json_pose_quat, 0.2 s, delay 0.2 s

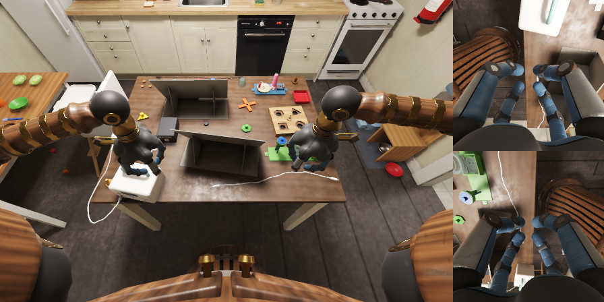R 448 -268 328, 0 0 -100, -71 71 0, 26, tips 0 -23 179, 23 0 179, 0 23 179, -23 0 178. L 438 272 320, -1 0 -100, 71 70 -1, 32, tips 0 26 179, 26 0 179, 0 -26 179, -26 0 179. Base. Head 0 57. Camera 106 -1 939, 54 0 -84, 0 -100 0
{"right": {"position": [0.448, -0.268, 0.328], "rotation": [0.000, -0.382, 0.924, 0.001], "gripper": 0.026, "thumb": [0.000, -0.023, 0.179], "index": [0.023, 0.000, 0.179], "middle": [0.000, 0.023, 0.179], "ring": [-0.023, 0.000, 0.178]}, "left": {"position": [0.438, 0.272, 0.320], "rotation": [0.004, -0.387, -0.922, 0.004], "gripper": 0.032, "thumb": [0.000, 0.026, 0.179], "index": [0.026, 0.000, 0.179], "middle": [0.000, -0.026, 0.179], "ring": [-0.026, 0.000, 0.179]}, "base": [0.000, 0.000, 0.000], "head": [0.001, 0.999]}

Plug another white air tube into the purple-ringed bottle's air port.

{"right": {"position": [0.448, -0.269, 0.328], "rotation": [0.000, -0.382, 0.924, 0.000]}, "left": {"position": [0.438, 0.271, 0.320], "rotation": [0.004, -0.387, -0.922, 0.005], "ring": [-0.027, 0.000, 0.179]}, "base": [0.003, -0.107, 0.002], "head": [-0.002, 0.999]}
